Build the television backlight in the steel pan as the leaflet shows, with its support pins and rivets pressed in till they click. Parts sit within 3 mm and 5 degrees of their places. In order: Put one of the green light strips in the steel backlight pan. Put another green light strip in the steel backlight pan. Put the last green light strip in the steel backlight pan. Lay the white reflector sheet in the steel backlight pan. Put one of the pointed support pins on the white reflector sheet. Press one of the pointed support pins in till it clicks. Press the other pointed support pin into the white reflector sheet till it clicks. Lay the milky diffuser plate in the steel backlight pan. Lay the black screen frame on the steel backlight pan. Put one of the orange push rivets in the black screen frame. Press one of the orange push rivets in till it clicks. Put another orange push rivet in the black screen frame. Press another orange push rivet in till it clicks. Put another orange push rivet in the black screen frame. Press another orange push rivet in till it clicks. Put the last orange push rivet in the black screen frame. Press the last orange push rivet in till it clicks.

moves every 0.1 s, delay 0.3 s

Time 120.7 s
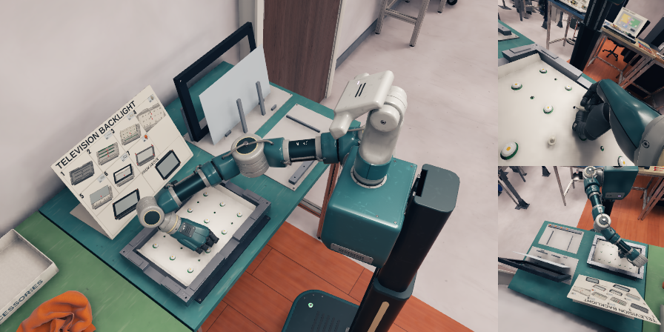C550 R463798425519595523590492458004t518533606i518561608m506544574r490540566l479539560e499735454

Rt500501499i500498498m500500497r500501498l500500498
Rr500500497
Rt500503500i501497499m500500497l501500497
Rm500500497r500500497
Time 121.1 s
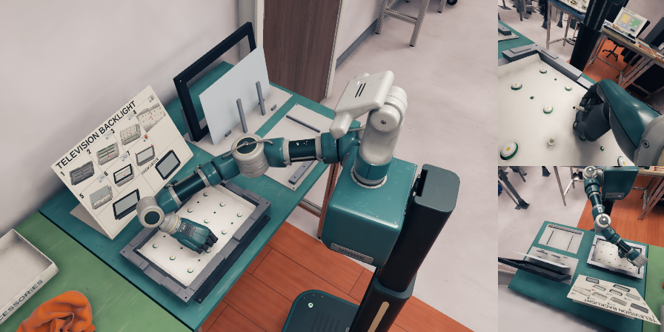C550 R463798425519595523590492458002t518534606i518557608m506544574r490540566l479539560e499735454

Rm500500497l501501498
R501500500i500497499m500500497r499501498l500501498
R501492500m500500497r499501498
R502481501
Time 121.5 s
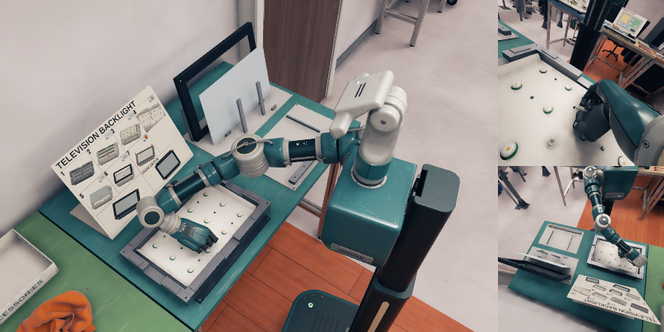C550 R463798425519595523590492458001t518534606i519557608m507544570r491540562l479539557e499736454

R504472503499500501500t500502499i500498499r500501499l500500499
R508471506498501502500m500500501
R517479514495504505500e511483550
R528490523492507508500r500500501l500500501e520481568
